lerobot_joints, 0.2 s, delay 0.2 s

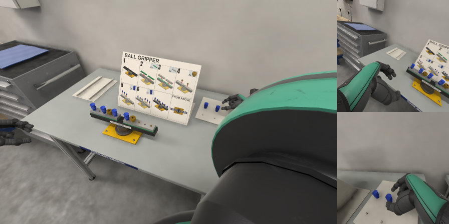R joints -35 32 53 85 93 -37 4, 293 -664 69, 68 34 -65, 49 -87 6, 18, tips 15 24 125, 15 70 126, 7 43 74, -10 41 66, -22 40 59. L joints 35 13 -6 78 61 -73 12, 588 93 183, -15 -75 -64, -98 20 0, 40, tips 15 -19 124, 24 -75 125, 7 -74 125, -10 -40 66, -22 -39 59. Torso joints 365. Base. Head -42 43. Camera 73 -56 566, 52 -49 -70, -67 -74 2
{"right_j1.pos": -34.7, "right_j2.pos": 31.7, "right_j3.pos": 52.5, "right_j4.pos": 84.5, "right_j5.pos": 93.5, "right_j6.pos": -37.0, "right_j7.pos": 4.5, "right_grip.pos": 19, "right_thumb_x.pos": 14.7, "right_thumb_y.pos": 23.7, "right_thumb_z.pos": 124.6, "right_index_x.pos": 15.0, "right_index_y.pos": 70.2, "right_index_z.pos": 125.6, "right_middle_x.pos": 6.6, "right_middle_y.pos": 43.2, "right_middle_z.pos": 73.8, "right_ring_x.pos": -10.2, "right_ring_y.pos": 40.6, "right_ring_z.pos": 66.3, "right_little_x.pos": -21.7, "right_little_y.pos": 39.6, "right_little_z.pos": 59.1, "left_j1.pos": 35.2, "left_j2.pos": 12.7, "left_j3.pos": -6.3, "left_j4.pos": 78.4, "left_j5.pos": 61.0, "left_j6.pos": -72.7, "left_j7.pos": 11.8, "left_grip.pos": 42, "left_thumb_x.pos": 14.9, "left_thumb_y.pos": -19.3, "left_thumb_z.pos": 124.1, "left_index_x.pos": 24.1, "left_index_y.pos": -74.7, "left_index_z.pos": 125.4, "left_middle_x.pos": 6.7, "left_middle_y.pos": -74.2, "left_middle_z.pos": 125.0, "left_ring_x.pos": -9.6, "left_ring_y.pos": -40.2, "left_ring_z.pos": 66.1, "left_little_x.pos": -21.5, "left_little_y.pos": -39.3, "left_little_z.pos": 59.3, "t1.pos": 364.6, "forward.pos": 0.0, "left.pos": 0.0, "turn_left.pos": 0.0, "pan.pos": -42.0, "tilt.pos": 43.0}

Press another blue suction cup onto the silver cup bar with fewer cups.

{"right_j1.pos": -34.2, "right_j2.pos": 31.5, "right_j3.pos": 52.1, "right_j4.pos": 84.0, "right_j5.pos": 93.3, "right_j6.pos": -36.5, "right_j7.pos": 4.3, "right_grip.pos": 19, "right_thumb_x.pos": 14.5, "right_thumb_y.pos": 23.7, "right_thumb_z.pos": 124.6, "right_index_x.pos": 14.8, "right_index_y.pos": 70.1, "right_index_z.pos": 125.6, "right_middle_x.pos": 6.5, "right_middle_y.pos": 43.6, "right_middle_z.pos": 73.6, "right_ring_x.pos": -10.3, "right_ring_y.pos": 40.6, "right_ring_z.pos": 65.9, "right_little_x.pos": -21.4, "right_little_y.pos": 39.5, "right_little_z.pos": 58.8, "left_j1.pos": 35.2, "left_j2.pos": 12.7, "left_j3.pos": -6.3, "left_j4.pos": 78.4, "left_j5.pos": 61.1, "left_j6.pos": -72.7, "left_j7.pos": 11.8, "left_grip.pos": 42, "left_thumb_x.pos": 15.1, "left_thumb_y.pos": -19.7, "left_thumb_z.pos": 124.2, "left_index_x.pos": 24.1, "left_index_y.pos": -74.4, "left_index_z.pos": 125.4, "left_middle_x.pos": 6.7, "left_middle_y.pos": -73.8, "left_middle_z.pos": 125.0, "left_ring_x.pos": -9.6, "left_ring_y.pos": -40.2, "left_ring_z.pos": 66.2, "left_little_x.pos": -21.4, "left_little_y.pos": -39.3, "left_little_z.pos": 59.4, "t1.pos": 364.7, "forward.pos": 0.0, "left.pos": 0.0, "turn_left.pos": 0.0, "pan.pos": -41.8, "tilt.pos": 43.0}
